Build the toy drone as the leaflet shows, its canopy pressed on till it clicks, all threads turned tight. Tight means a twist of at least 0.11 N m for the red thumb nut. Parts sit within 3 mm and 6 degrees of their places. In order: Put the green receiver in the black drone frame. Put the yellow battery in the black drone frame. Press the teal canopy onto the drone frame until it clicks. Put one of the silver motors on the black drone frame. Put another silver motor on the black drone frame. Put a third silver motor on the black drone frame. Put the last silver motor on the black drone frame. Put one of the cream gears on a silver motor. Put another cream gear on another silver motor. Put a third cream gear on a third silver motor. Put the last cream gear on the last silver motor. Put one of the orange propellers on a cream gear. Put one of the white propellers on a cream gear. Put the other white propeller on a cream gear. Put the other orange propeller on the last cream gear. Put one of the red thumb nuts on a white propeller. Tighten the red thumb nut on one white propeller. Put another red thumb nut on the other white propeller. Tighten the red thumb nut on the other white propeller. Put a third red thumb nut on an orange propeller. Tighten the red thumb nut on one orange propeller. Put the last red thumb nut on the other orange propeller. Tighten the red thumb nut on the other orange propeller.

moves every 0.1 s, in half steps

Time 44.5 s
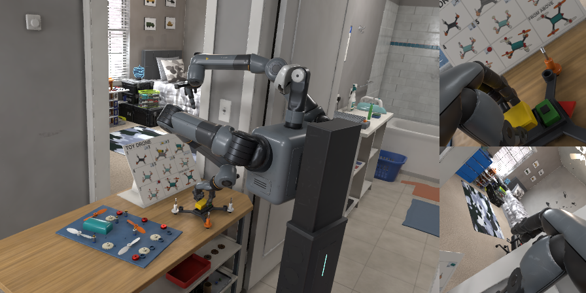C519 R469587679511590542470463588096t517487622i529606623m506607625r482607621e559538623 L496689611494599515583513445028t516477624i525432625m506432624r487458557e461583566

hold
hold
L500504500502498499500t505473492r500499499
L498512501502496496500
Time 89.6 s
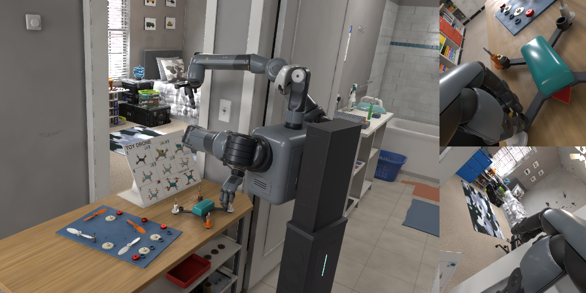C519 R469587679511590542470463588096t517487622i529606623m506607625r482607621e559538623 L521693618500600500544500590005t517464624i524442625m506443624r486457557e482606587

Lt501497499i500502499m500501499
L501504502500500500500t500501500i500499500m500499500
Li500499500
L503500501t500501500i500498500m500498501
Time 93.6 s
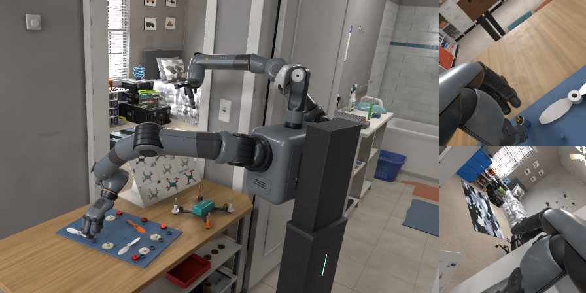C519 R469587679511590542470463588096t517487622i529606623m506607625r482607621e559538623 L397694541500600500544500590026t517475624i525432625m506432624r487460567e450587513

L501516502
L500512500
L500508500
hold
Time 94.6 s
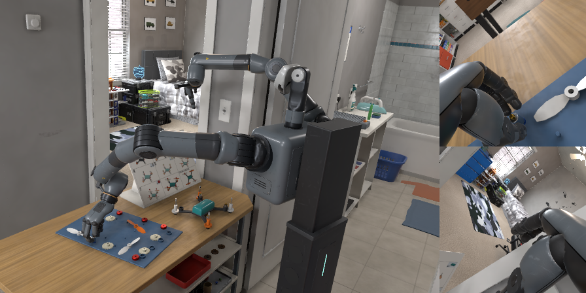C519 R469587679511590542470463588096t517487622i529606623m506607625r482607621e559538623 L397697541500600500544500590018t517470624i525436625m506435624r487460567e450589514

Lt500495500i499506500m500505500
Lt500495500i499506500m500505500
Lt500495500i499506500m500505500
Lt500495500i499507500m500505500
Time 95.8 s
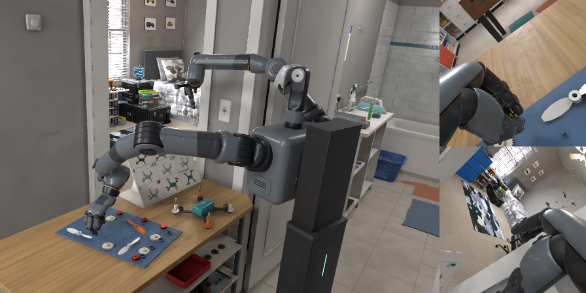C519 R469587679511590542470463588096t517487622i529606623m506607625r482607621e559538623 L399688543499600500542500591004t516464623i524445624m506441624r487460561e450585512

L553438547502482499500
L571446564502474499500m500506497r500499497
L580454575500470500500
L586462581499466498500e494492546
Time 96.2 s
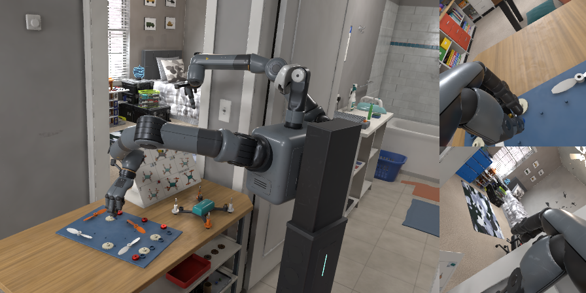C519 R469587679511590542470463588096t517487622i529606623m506607625r482607621e559538623 L415677557499600501524500597004t516464623i524445624m506441624r487459558e451581514

L589468581501464497500r500499498e494496554
L589474581501464497500e495502555
L592478582501464497500e496504561
L592482582502464499500
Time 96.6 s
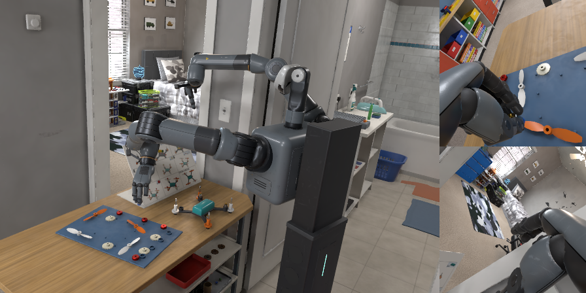C519 R469587679511590542470463588096t517487622i529606623m506607625r482607621e559538623 L434671575499600500497500600004t516464623i524445624m506441624r487458556e450580526

L593488583502464499500
L593494583501462497500
L591502585501462497500
L590510583502464499500
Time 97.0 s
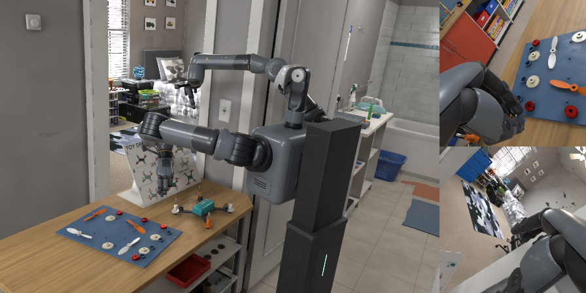C519 R469587679511590542470463588096t517487622i529606623m506607625r482607621e559538623 L454669593499600500470500595004t516464623i524445624m506441624r487458556e450585540

L588524579502466499500
L582540574503470498500e517536565
L564558557502480499500
L540568537502488499500
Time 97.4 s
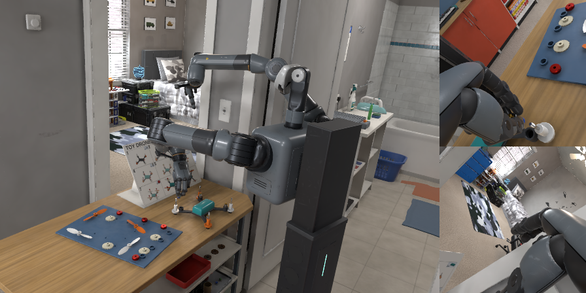C519 R469587679511590542470463588096t517487622i529606623m506607625r482607621e559538623 L469679607499600499453501588004t516464623i524445624m506441624r487458556e454593554

L518560517
L505546504
L502526499
hold
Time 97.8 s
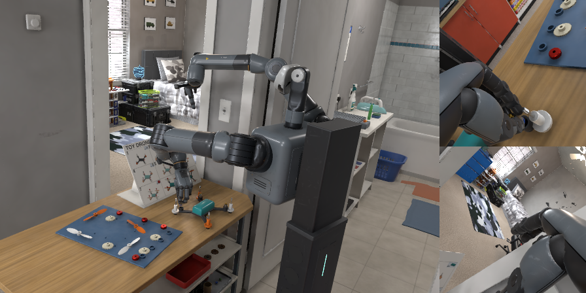C519 R469587679511590542470463588096t517487622i529606623m506607625r482607621e559538623 L470687608500600500451500587004t516464623i524445624m506441624r487458556e455599558

hold
hold
L499504498
L499508498
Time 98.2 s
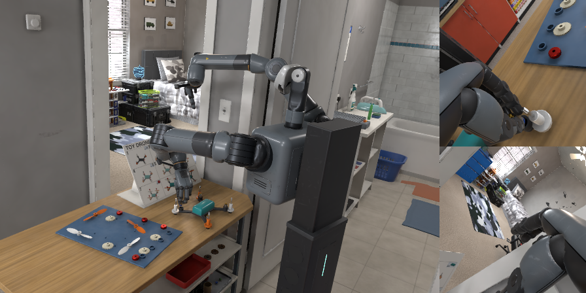C519 R469587679511590542470463588096t517487622i529606623m506607625r482607621e559538623 L470688608500600500451500587004t516464623i524445624m506441624r487458556e455599558

L501510497
L505510497
L506510498
L506510498500502500500
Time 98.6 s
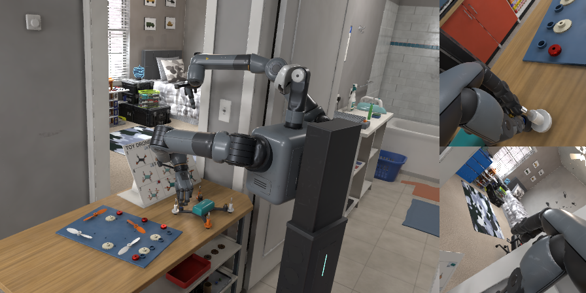C519 R469587679511590542470463588096t517487622i529606623m506607625r482607621e559538623 L471690608500600500451500587004t516464623i524445624m506441624r487458556e456600558

L502508499
L500508500500500500500
L498508501
L498508501
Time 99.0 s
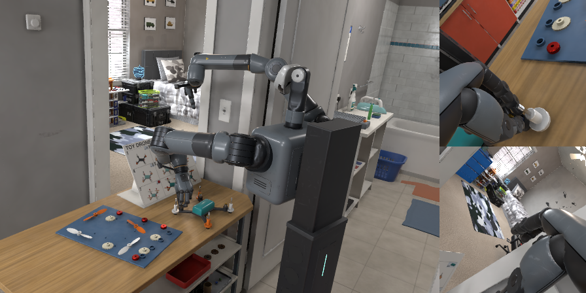C519 R469587679511590542470463588096t517487622i529606623m506607625r482607621e559538623 L471692608500600500452500588004t516464623i524445624m506441624r487458556e456601558

L498508501
L500506500
L500504500
hold
hold
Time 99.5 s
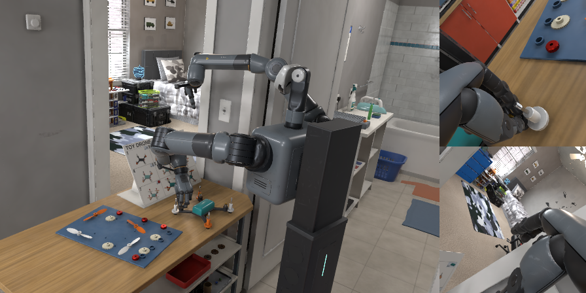C519 R469587679511590542470463588096t517487622i529606623m506607625r482607621e559538623 L471693608500600500452500588004t516464623i524445624m506441624r487458556e456602559

Lt501495499i500502500m500503499
Lt500499500i500499500m500501500
Lt500501500m500499500
L500502500t500501500i500498500m500498500
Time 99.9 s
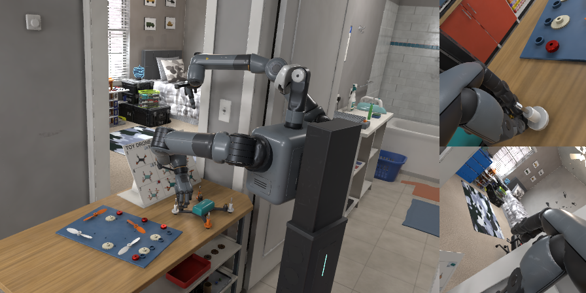C519 R469587679511590542470463588096t517487622i529606623m506607625r482607621e559538623 L471693608500600500452500588007t516466624i524445624m506440624r487458556e456602559

L500498500t500502500i500497500m500497500
L501492497t500502499i500496500m500497500
L502476499t500503500i500496500m500496500
L500458500i500495500m500498500r500501503
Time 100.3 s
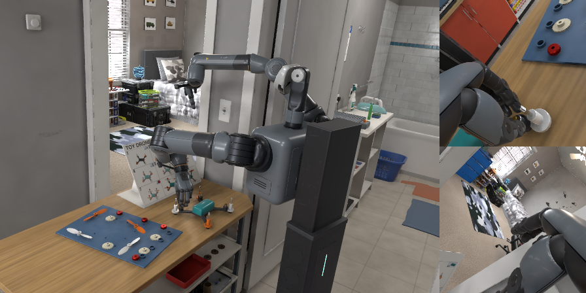C519 R469587679511590542470463588096t517487622i529606623m506607625r482607621e559538623 L471689608500600500452500588013t516468623i525440624m506436624r487458556e456601558

L500440500m500500501r500502506
L502432499m500501500r500502506
L503450501r500501506
L500476500r500500505
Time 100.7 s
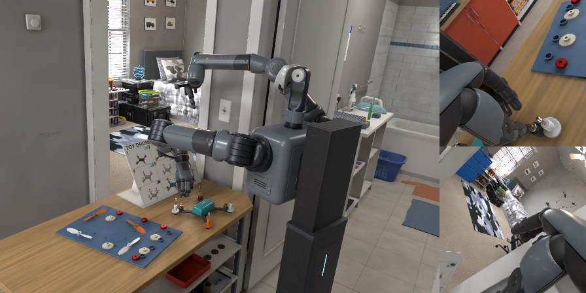C519 R469587679511590542470463588096t517487622i529606623m506607625r482607621e559538623 L471678608500600500452500588016t516469624i525437624m506437624r487460564e454594555

L500492500t501500500
L500498500i500499501
hold
hold
hold
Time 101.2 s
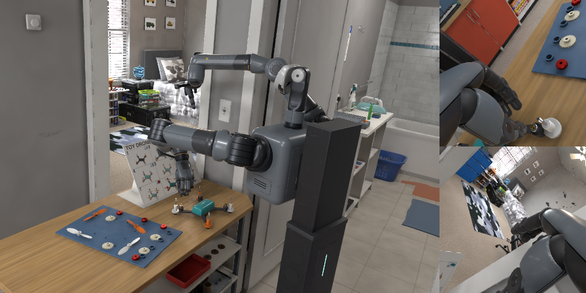C519 R469587679511590542470463588096t517487622i529606623m506607625r482607621e559538623 L471677608500600500452500588016t517469624i525436625m506437624r487460566e454593555

Lt500505501i501494501m500503498
Lt500518502i502480502m500514486
Lt499532501i503467501m500518470
Lt500536497i503466497m500515460
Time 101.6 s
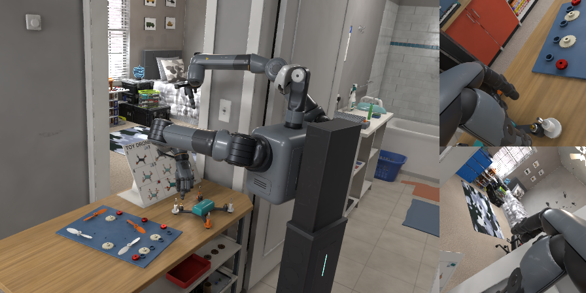C519 R469587679511590542470463588096t517487622i529606623m506607625r482607621e559538623 L471677608500600500452500588044t516492626i527410627m506454602r487460566e454593555

Lt500527496m500505467
hold
Lm500500493
hold
L499498498t500498501i500501500m500500499
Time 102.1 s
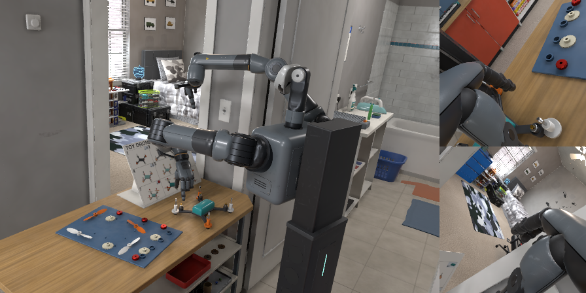C519 R469587679511590542470463588096t517487622i529606623m506607625r482607621e559538623 L471677608500600500452500588068t517512622i528399625m506456576r487460566e454593555

L496486486500506500500t500493502i499506500
L491478470500518500500t500489502i499509500
L483482442498540501500t500487501i499507499
L475492419498562501500i499507494
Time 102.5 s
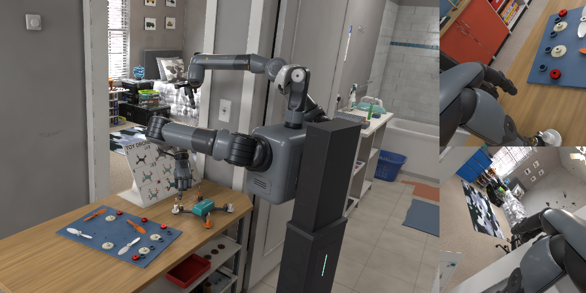C519 R469587679511590542470463588096t517487622i529606623m506607625r482607621e559538623 L469674603500600500461500592056t517505624i528408626m506456575r487460566e452589550

L468504404498576501500i499509489e488460444
L467514398497582502500t500497495i499511484
L467522398497586502500t500492490i499510489
L466530396497588502500t500489484i499510494
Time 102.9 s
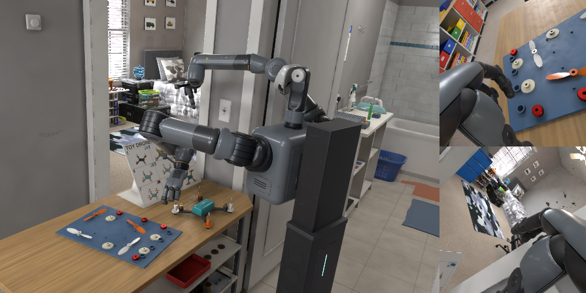C519 R469587679511590542470463588096t517487622i529606623m506607625r482607621e559538623 L462677579500600501527499596037t517493620i527423610m506456575r487460566e450581535

L464540395497586502500t500490487i499510499
L467550398497582502500t500491493i499505500
L473558413496566500500t500490498i499505500
L480562435497546502500t500495500
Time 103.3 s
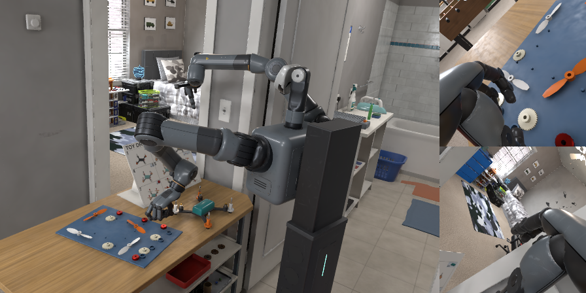C519 R469587679511590542470463588096t517487622i529606623m506607625r482607621e559538623 L455687558500600501576499565020t517480608i526431609m506456575r487460566e451579515

L488556463498526501500t500497500
L496544486t500499500e494512513
L500524496t500497500
hold
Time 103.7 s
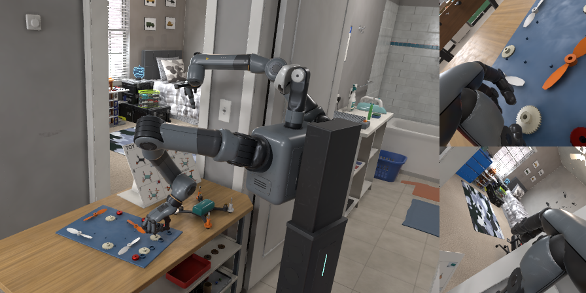C519 R469587679511590542470463588096t517487622i529606623m506607625r482607621e559538623 L454697553500600500583500556015t517476608i526434609m506456575r487460566e450582516

Lt500498499i500503499m500500499
L500500500i500500499
L500502500t500499500i500499500
L498508504t500499500
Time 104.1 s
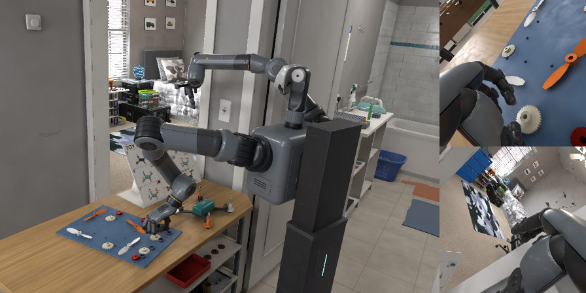C519 R469587679511590542470463588096t517487622i529606623m506607625r482607621e559538623 L454697552500600500583500556012t517474607i526434608m506456574r487460566e450582516

L497514507
L497518507m500500501
L498518504
L498518501
